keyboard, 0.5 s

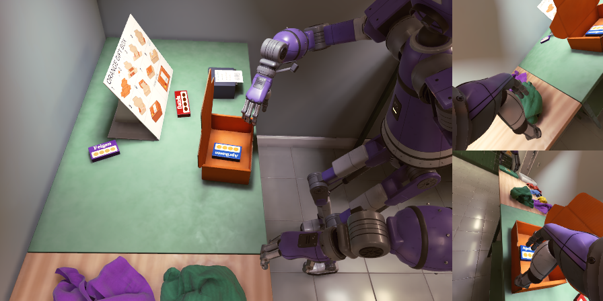R 163 833 862, 5 100 -8, -54 -4 -84, 69, tips 15 5 125, 21 89 126, 4 88 125, -13 89 122. L 186 763 308, -9 99 -12, 96 5 -28, 76, tips 15 -1 124, 21 -92 125, 4 -93 125, -12 -93 122. Base. Camera 1773, 5 77 64, 100 -6 0

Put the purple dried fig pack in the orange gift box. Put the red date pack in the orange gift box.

B 64 30 -12.7
